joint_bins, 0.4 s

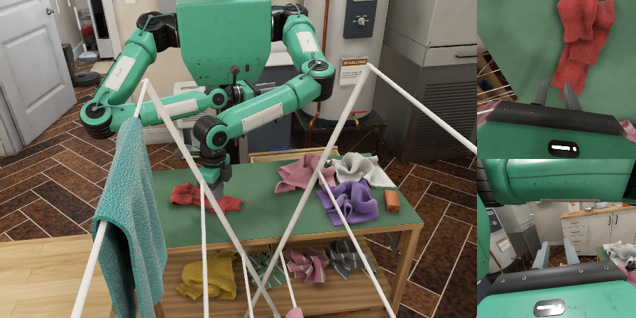R joints 61 28 -94 131 -133 4 -167, 279 148 1048, -21 98 0, 98 21 -1, 30. L joints 79 1 -90 62 -99 84 -56, 659 -81 887, -1 0 -100, -89 46 1, 32. Torso joints 651. Base. Camera 1498 -81 1531, -85 7 -53, 10 99 -4

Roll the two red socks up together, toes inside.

128 128 128 128 128 128 128 70 121 124 124 119 124 121 121 56 128 128 128 128
